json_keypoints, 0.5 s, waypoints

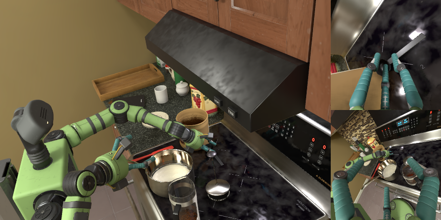R 377 -184 399, 70 64 -33, 69 -73 4, 102. L 727 173 36, 68 7 -73, -12 -97 -21, 32. Camera 362 -930 983, 14 85 -52, 96 -24 -15
{"right": {"points": [293.9, -261.0, 438.5, 335.5, -140.0, 396.9, 419.1, -228.6, 401.4]}, "left": {"points": [644.9, 164.9, 123.4, 723.9, 148.3, 30.9, 730.1, 198.5, 41.6]}}

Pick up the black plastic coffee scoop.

{"right": {"points": [295.4, -261.0, 438.1, 336.9, -139.9, 396.4, 420.6, -228.5, 400.8]}, "left": {"points": [704.1, 139.6, 108.2, 790.3, 120.0, 23.0, 801.5, 167.9, 38.9]}}
